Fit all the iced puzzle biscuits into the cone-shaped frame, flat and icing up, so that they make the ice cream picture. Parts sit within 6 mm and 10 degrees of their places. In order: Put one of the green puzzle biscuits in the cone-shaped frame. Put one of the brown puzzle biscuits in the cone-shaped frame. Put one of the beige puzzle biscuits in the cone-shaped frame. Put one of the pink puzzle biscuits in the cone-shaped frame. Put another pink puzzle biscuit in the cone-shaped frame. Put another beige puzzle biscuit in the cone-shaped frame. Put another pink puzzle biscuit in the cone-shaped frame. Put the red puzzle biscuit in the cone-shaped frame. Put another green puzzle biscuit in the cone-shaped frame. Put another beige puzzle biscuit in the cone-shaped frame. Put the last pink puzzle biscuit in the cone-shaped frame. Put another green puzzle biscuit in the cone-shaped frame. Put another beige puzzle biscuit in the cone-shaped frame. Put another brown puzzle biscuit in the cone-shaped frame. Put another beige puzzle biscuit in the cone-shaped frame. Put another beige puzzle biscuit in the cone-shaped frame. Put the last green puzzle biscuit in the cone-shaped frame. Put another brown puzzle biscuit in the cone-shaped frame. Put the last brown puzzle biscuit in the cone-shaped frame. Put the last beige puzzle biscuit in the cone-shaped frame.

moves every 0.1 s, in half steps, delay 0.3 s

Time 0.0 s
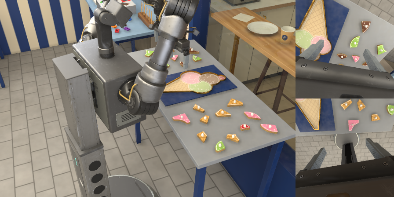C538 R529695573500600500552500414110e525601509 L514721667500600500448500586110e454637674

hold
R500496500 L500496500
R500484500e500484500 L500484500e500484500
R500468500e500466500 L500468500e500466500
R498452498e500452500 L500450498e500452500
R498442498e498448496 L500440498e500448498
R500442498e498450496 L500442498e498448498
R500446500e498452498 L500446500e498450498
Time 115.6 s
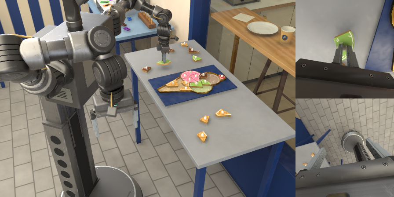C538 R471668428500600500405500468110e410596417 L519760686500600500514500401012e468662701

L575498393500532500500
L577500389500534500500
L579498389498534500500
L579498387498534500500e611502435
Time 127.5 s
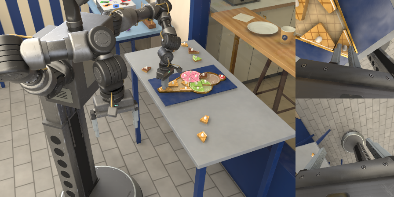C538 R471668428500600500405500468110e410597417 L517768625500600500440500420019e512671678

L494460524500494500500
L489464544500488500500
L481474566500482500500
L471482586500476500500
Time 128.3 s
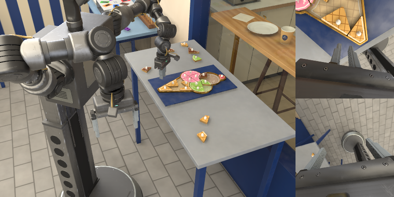C538 R471668428500600500405500468110e410597417 L512758642500600500454500411019e491664693

L433500609500468500500e348488532
L431500601500468500500e360490518
L433502589502472500500e382488508
L439502575502474500500
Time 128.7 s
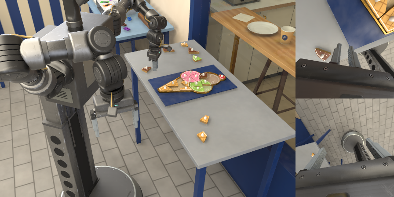C538 R471668428500600500405500468110e410596417 L500758664500600499474499403019e462661702

L451504557500478500500
L463504542500482500500
L474504528500488500500
L484502516
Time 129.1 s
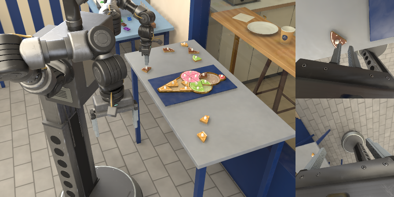C538 R471668428500600500405500468110e410596417 L488758679500600500492500400019e441658703

L492502506
L498500502
hold
hold
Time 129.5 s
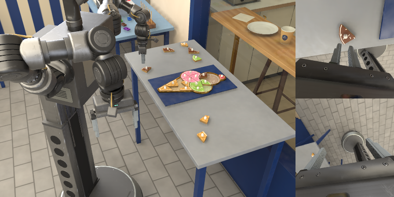C538 R471668428500600500405500468110e410596417 L484759683500600500497500400019e436657702

hold
L504508500
L510520500
L518532500
L522540500e532522504
L518542500e530524502
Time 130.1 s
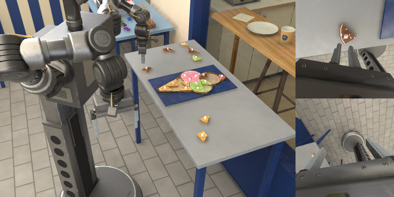C538 R471668428500600500405500468110e410596417 L485760683500600500497500400019e437658702

L512538500e526520500
L504528500e518512500
L502516498e510512498
L500508500
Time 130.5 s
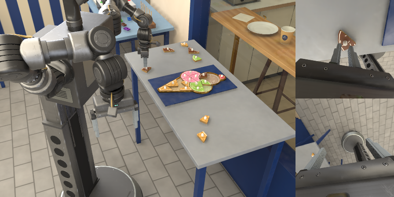C538 R471668428500600500405500468110e410596417 L488767683500600500497500400019e443662703

hold
hold
hold
L500500498500500500492
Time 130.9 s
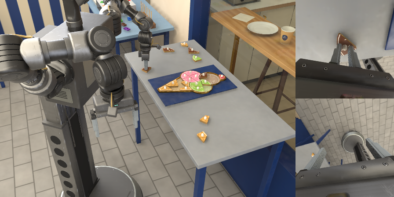C538 R471668428500600500405500468110e410596417 L489771683500600500497500400019e444663703

hold
hold
hold
L500492500
L500480500
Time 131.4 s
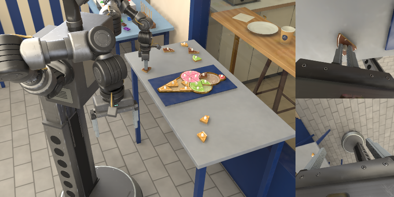C538 R471668428500600500405500468110e410596417 L489771683500600500497500400012e444663703

L504466500
L510456498502502500500
L528454494500506500500
L550458487500512500500
L576468483500518502500e566502501
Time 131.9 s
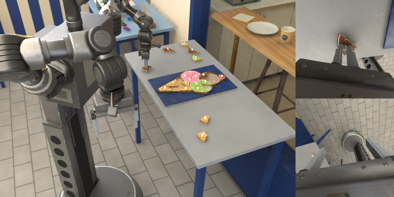C538 R471668428500600500405500468110e410596417 L489766683500600500497500400012e443661703

L598480477500524502500e594510497
L620490472500528500500e616514490
L632496468500530500500e630508482
L640498468500532500500e636510470
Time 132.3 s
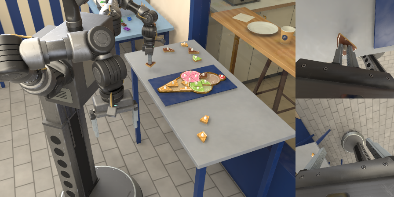C538 R471668428500600500405500468110e410596417 L500759681500600500488500401012e455660703

L640500466500532500500
L642498466502532498500
L640500466502532498500
L640500468500532500500
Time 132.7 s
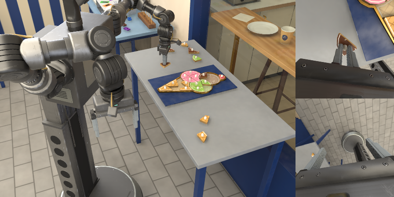C538 R471668428500600500405500468110e410596417 L525758675500600500468499405012e480662698

L640500468500532500500
L638500468500532500500e615506414
L632500468502532498500e611500407
L622502472502530498500
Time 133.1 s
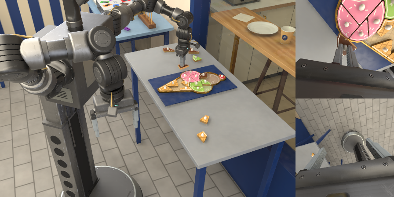C538 R471668428500600500405500468110e410596417 L552758668499600500448499414012e504664686

L606506477502526498500
L582510483500522498500
L560512489500516498500
L540510493500510498500
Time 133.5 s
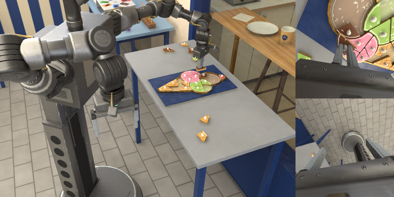C538 R471668428500600500405500468110e410596417 L577758662499600500432499427012e524665666

L524508498502506500500
L510504500
L504502500
L500500500500500498500
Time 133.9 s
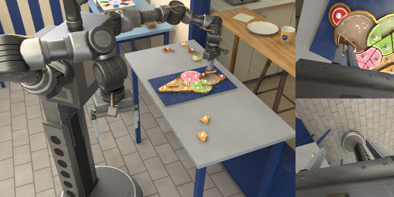C538 R471668428500600500405500468110e410596417 L588761660500600499425500434012e532669654

hold
hold
hold
L500504500
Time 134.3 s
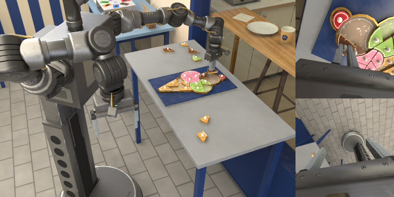C538 R471668428500600500405500468110e410596417 L589761660500600500424500435012e532669654

L502510500
L500518500
L500524500
L500526502
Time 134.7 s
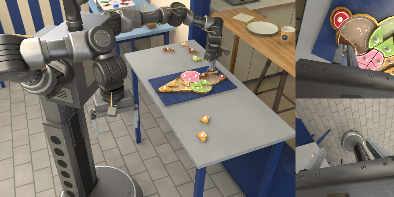C538 R471668428500600500405500468110e410596417 L589762660500600500424500435012e532669653

L500526502
L500520500
L500516498
hold
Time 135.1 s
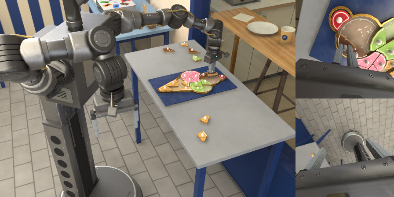C538 R471668428500600500405500468110e410596417 L589766660500600500424500435012e533673651

hold
hold
L500500500500500500507
hold
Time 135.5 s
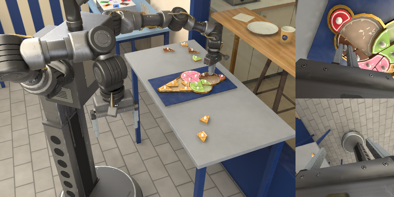C538 R471668428500600500405500468110e410596417 L589769660500600500424500435012e533674651

hold
hold
L498494500
L498482500
L498470496
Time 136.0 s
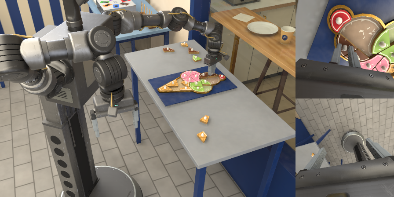C538 R471668428500600500405500468110e410596417 L589769660500600500424500435019e533674650

L498460488
L494460472
L487464454
L481472428
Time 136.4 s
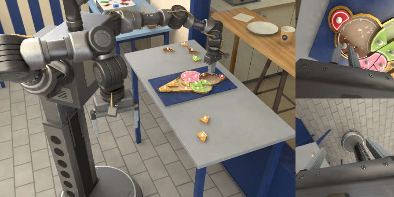C538 R471668428500600500405500468110e410596417 L589764659500600500424500435019e532671653

L473482404
L468490384
L466496372
L464498364
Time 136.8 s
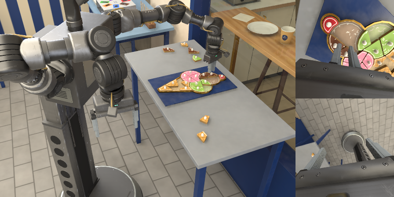C538 R471668428500600500405500468110e410596417 L586758646501600500424501435019e530666657

L464500362
L462500360e529494446
L462500362e531488436
L462498362e533490426
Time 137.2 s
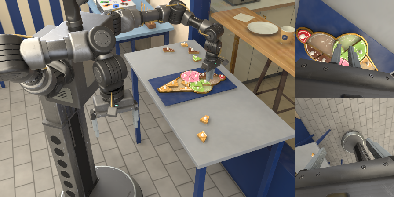C538 R471668428500600500405500468110e410596417 L579758621501600501424501435019e533667653

L462500362
L464500364
L464502368e525496408
L468500380e523492406
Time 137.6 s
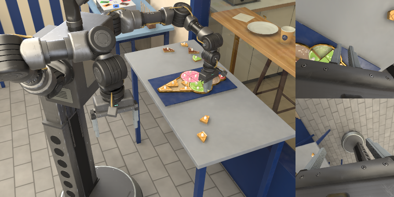C538 R471668428500600500405500468110e410596417 L572758595501600500424501435019e539665639

L473502396e517496414
L479502420
L483504440
L490502462
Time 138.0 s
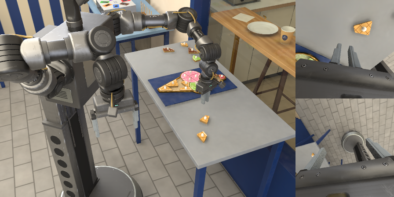C538 R471668428500600500405500468110e410596417 L566758571500600501424501435019e543665622

L494504478
L498502490
hold
hold
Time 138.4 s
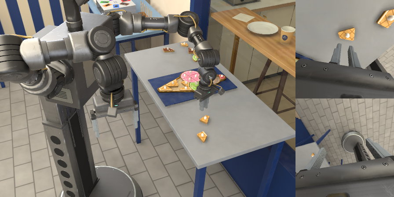C538 R471668428500600500405500468110e410596417 L563759562500600500424500435019e544666614

hold
L502508496
L506520492
L510532486
L514540486
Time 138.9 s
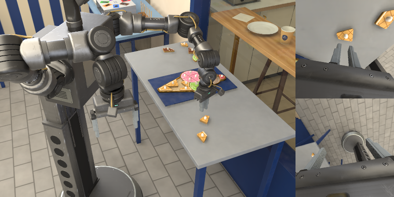C538 R471668428500600500405500468110e410596417 L563759562500600500424500435019e544666614

L512542488
L508538490
L504530496
L502518498
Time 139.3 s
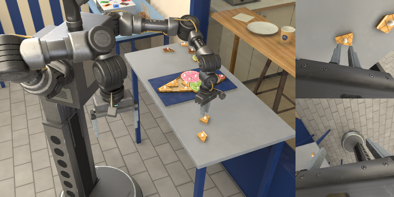C538 R471668428500600500405500468110e410596417 L565765559500600500424500435019e544671609

L500508500
hold
hold
hold
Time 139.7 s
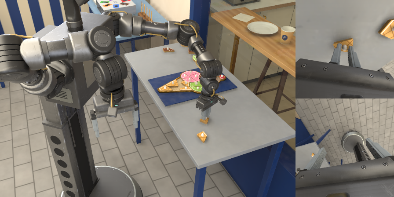C538 R471668428500600500405500468110e410596417 L566770558500600500424500435019e543674607

L500500500500500502492
hold
hold
hold
L500492502
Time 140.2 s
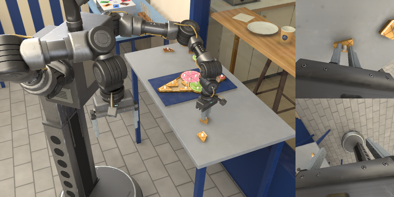C538 R471668428500600500405500468110e410596417 L566770558500600500424500435013e543674607

L500480502
L498466504498498500500
L496456508500496500500
L492452524500490500500
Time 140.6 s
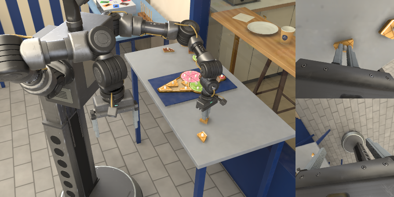C538 R471668428500600500405500468110e410596417 L566769558499600500424500435012e543673607

L487456540500484500500
L479468564500476500500
L471480584500470500500e491478588
L465490602500464500500e485474600
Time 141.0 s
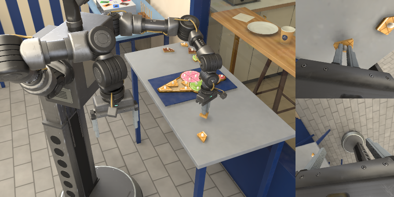C538 R471669428500600500405500468110e410596417 L565761562500600500428500430012e544668614

L461494611500460500500e477478606
L460498617500460502500
L460500619500458502500
L460502619500458502500
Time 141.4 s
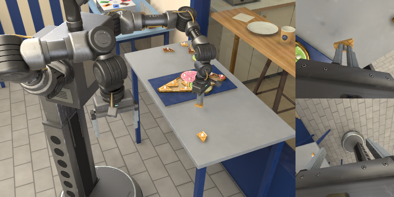C538 R471668428500600500405500468110e410596417 L559758580500600500446500416012e541664633

L460500619500458500500
L460500617500460500500
L461502613502460500500
L465504602502460502500
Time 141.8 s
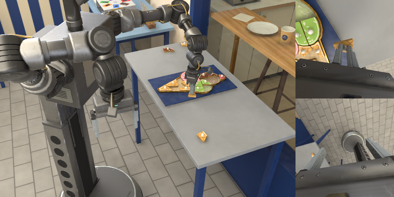C538 R471668428500600500405500468110e410596417 L551758603500600499471499404012e532664655

L471508588500464502500
L477512568500470500500
L483514552502478500500
L488512534502486500500
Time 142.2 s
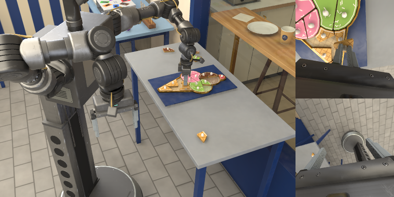C538 R471668428500600500405500468110e410596417 L544758623499600500497500400012e519664672

L494508520
L498504508500498500500
hold
hold
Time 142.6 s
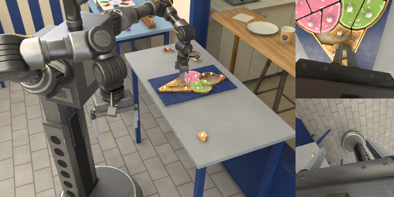C538 R471668428500600500405500468110e410596417 L541761631500600500508500400012e514665678

hold
L500504500
L500508500
L498516502500498500500
L498522500
L500528500
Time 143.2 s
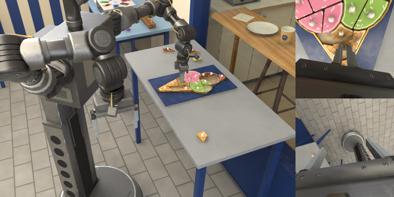C538 R471668428500600500405500468110e410596417 L541762632500600500508500400012e514665678

L500526500
L500522500
L500514500
hold
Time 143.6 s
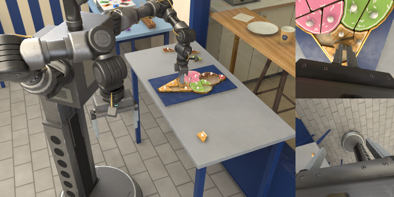C538 R471668428500600500405500468110e410596417 L541766632499600500509500400012e514667677

hold
hold
L500500500500500500507
hold
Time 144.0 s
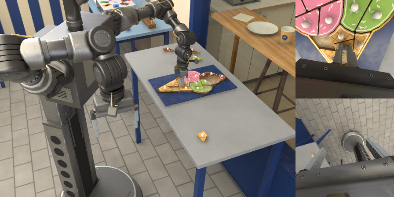C538 R471668428500600500405500468110e410596417 L541768632499600500509500400012e515668676

hold
hold
hold
hold
L498494500
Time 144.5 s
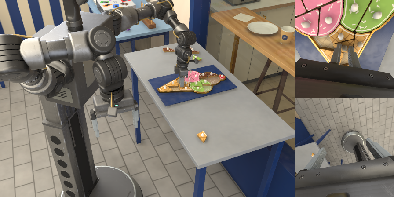C538 R471668428500600500405500468110e410596417 L541768632499600500509500400019e515668676

L498484500
L500472496e498484504
L502462490e504480498
L504460474
L505464454500498500500
L509472430500496500500
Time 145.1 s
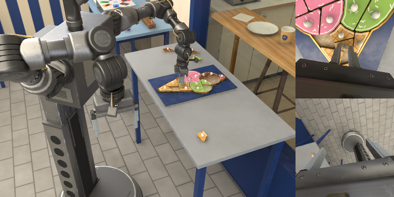C538 R471668428500600500405500468110e410596417 L541765631500600500509500400019e515666677

L511482408500496500500
L515490390500496500500
L514496378500494500500e573500399
L516498372500494500500
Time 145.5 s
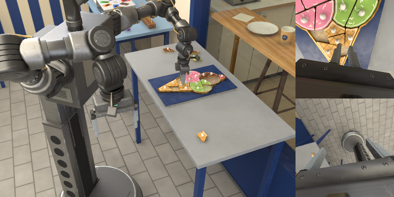C538 R471668428500600500405500468110e410596417 L543759622500600500511500401019e522664670

L514498368500494500500
L514500368500494500500e554502379
L514500370500494500500e548488371
L516500370500494500500e538488371
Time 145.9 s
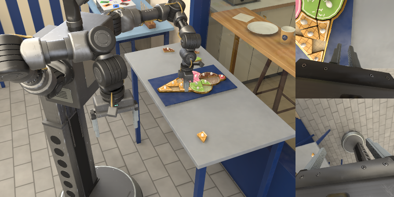C538 R471668428500600500405500468110e410596417 L546758598500600500514500401019e535665649

L516500370500494500500e528496372
L514498372500494500500e518504376
L514498372498494498500e510504378
L514500374498494498500e502504378
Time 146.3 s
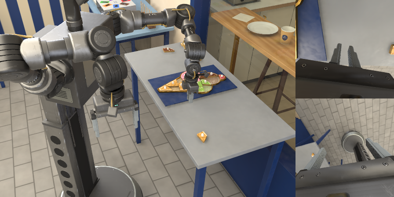C538 R471669428500600500405500468110e410597417 L548758573499600500519500402019e543664624

L514500376498494500500e494496378
L513500388500496500500e488488380
L511502404500496498500e485490396
L509500424500496498500
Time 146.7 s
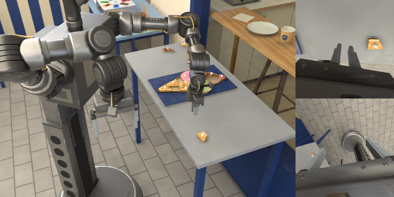C538 R471668428500600500405500468110e410596417 L551758548500600500523500403019e544664600

L507504446
L506502464498498500500
L504504480
L502502490
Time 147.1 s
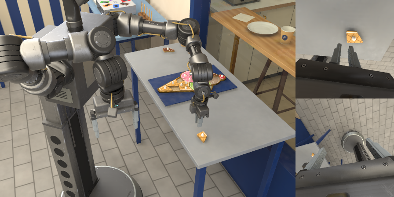C538 R471669428500600500405500468110e410596417 L553758530500600500525500403019e541663582

hold
hold
hold
L504508502
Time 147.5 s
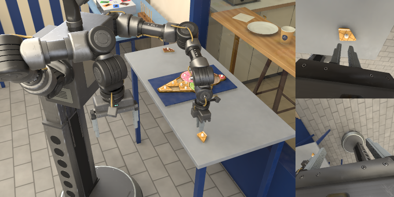C538 R471668428500600500405500468110e410596417 L554759526500600500526500403019e540664580

L510518502
L516532504
L520540504
L516544506
L512538504
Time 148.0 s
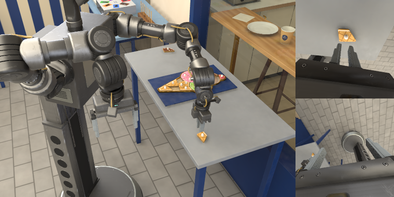C538 R471668428500600500405500468110e410596417 L555761526500600500526500403019e539666579

L506528502
L502518500
L500508500
hold
